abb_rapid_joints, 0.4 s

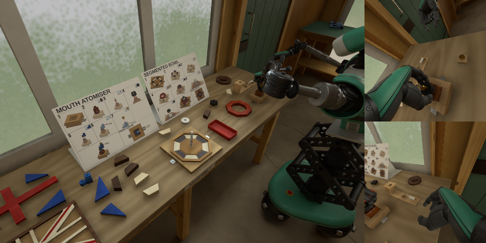R joints 51 57 -25 105 87 -62 32, 573 -187 128, -10 64 -76, 99 15 0, 16, tips 15 26 125, 15 69 126, 6 44 74, -10 40 66, -21 39 60. L joints 123 49 -110 118 78 -47 34, 509 61 88, 0 1 -100, -75 67 1, 28, tips 16 -25 124, 24 -68 125, 5 -68 125, -10 -40 60, -21 -40 55. Torso joints 155. Base. Camera -20 1269 789, 56 -54 -63, -69 -73 1
T_ROB_R: MoveAbsJ [50.6,57.0,-25.1,104.6,86.6,-61.7,31.7], vmax, fine, tool0;
T_ROB_R: g_MoveTo 15.6;
T_ROB_R: Set_thumb [15.3,25.6,124.5];
T_ROB_R: Set_index [15.3,68.6,125.6];
T_ROB_R: Set_middle [6.3,43.8,74.0];
T_ROB_R: Set_ring [-9.7,40.1,66.2];
T_ROB_R: Set_little [-21.2,39.5,59.6];
T_ROB_L: MoveAbsJ [122.7,48.9,-110.0,118.2,77.7,-47.3,34.0], vmax, fine, tool0;
T_ROB_L: g_MoveTo 27.6;
T_ROB_L: Set_thumb [16.0,-25.4,123.8];
T_ROB_L: Set_index [24.1,-68.4,125.0];
T_ROB_L: Set_middle [5.3,-67.6,125.0];
T_ROB_L: Set_ring [-9.9,-40.4,60.2];
T_ROB_L: Set_little [-21.1,-39.7,54.8];
Set_torso [155.0];
Set_base [0.0,0.0,0.0];

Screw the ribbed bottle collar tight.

T_ROB_R: MoveAbsJ [50.5,56.9,-25.2,104.5,86.6,-61.7,31.7], vmax, fine, tool0;
T_ROB_R: g_MoveTo 15.4;
T_ROB_R: Set_thumb [15.5,25.5,124.5];
T_ROB_R: Set_index [15.2,68.3,125.5];
T_ROB_R: Set_middle [6.2,43.1,73.7];
T_ROB_R: Set_ring [-9.7,40.0,66.2];
T_ROB_R: Set_little [-21.0,39.7,59.6];
T_ROB_L: MoveAbsJ [109.8,47.8,-96.8,103.3,111.6,-54.1,-32.1], vmax, fine, tool0;
T_ROB_L: g_MoveTo 12.8;
T_ROB_L: Set_thumb [18.2,-59.7,109.9];
T_ROB_L: Set_index [21.7,-51.0,119.5];
T_ROB_L: Set_middle [5.3,-50.8,118.1];
T_ROB_L: Set_ring [-9.9,-41.0,57.5];
T_ROB_L: Set_little [-21.3,-40.8,52.5];
